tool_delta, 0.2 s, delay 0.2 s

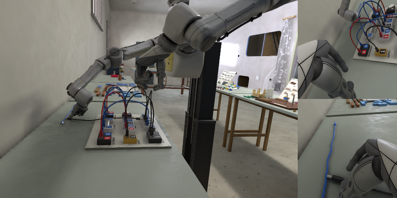R -461 375 1188, -59 80 10, 16 0 99, 12, tips 16 31 122, 18 71 124, 7 47 80, -11 44 71. L 10 96 643, 0 100 0, 81 0 -59, 12, tips 16 -30 122, 18 -71 124, 7 -47 80, -11 -43 71. Base. Camera 400, 1 20 98, 100 -5 0

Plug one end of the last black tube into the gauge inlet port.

R499499503500500500499t500499500m500500500r500500500 L500500500500500500501t501500500i500500500m500500500r500500499 B500500500
